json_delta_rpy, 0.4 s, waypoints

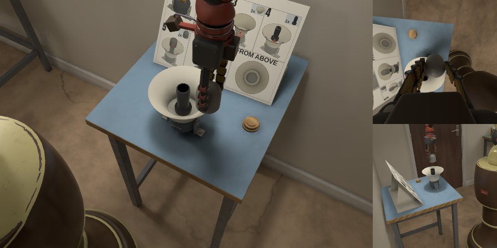R 296 -466 240, 0 -1 -100, -98 21 -1, 56. Camera -170 -491 795, 56 9 -83, 17 -99 1

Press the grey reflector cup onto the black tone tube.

{"arm": {"position": {"x": 60.0, "y": 64.1, "z": -9.5}, "rotation": {"roll": 0.3, "pitch": 0.1, "yaw": 10.5}, "grip": 0.24}}
